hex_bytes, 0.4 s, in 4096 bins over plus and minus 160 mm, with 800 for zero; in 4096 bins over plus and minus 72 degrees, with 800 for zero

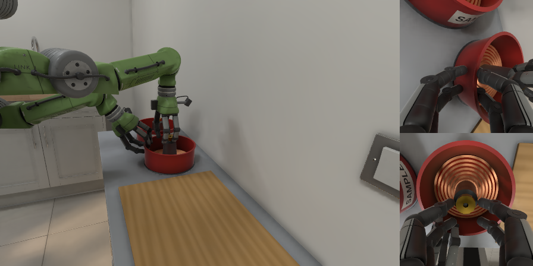R -98 309 744, 0 100 0, 48 0 -88, 37, tips 19 -26 146, 18 27 147, -18 26 147, -18 -25 146. L -174 360 766, 58 78 22, 81 -57 -12, 4, tips 18 14 146, 18 -6 145, -18 -13 145, -18 6 146. Base. Camera 1293, 3 36 93, 100 -7 0

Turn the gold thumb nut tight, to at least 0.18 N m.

8408A18058017FB303B6C800800800800800800800800800800800800800800800800800800FFF800800800800800800800800800800800800800800800
